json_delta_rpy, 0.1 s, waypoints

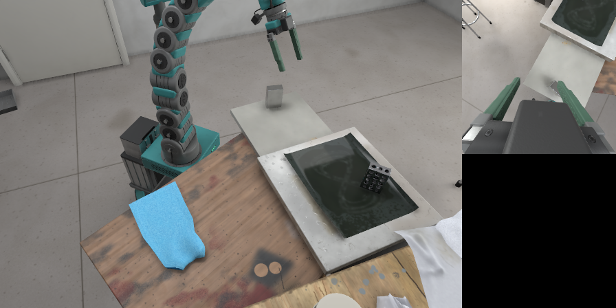R 453 124 941, 46 -15 -88, -32 -95 -1, 80. Camera 682 -770 1508, -30 60 -74, 90 44 -1

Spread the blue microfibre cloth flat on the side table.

{"arm": {"position": {"x": -13.5, "y": -53.7, "z": 2.7}, "rotation": {"roll": -0.2, "pitch": 0.7, "yaw": -6.5}}}
